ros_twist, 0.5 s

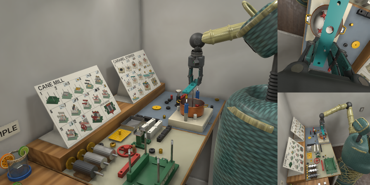R 622 -268 224, 0 0 -100, 89 46 0, 35. Base. Camera -284 712 632, 79 -51 -34, -55 -83 -3

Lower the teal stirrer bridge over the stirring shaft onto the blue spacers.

twist: {linear: {x: -0.013, y: 0.004, z: -0.009}, angular: {x: 0.00, y: 0.00, z: 0.00}}
gripper: {position: 0.026}
cmd_vel: {linear: {x: 0.000, y: 0.000}, angular: {z: 0.000}}
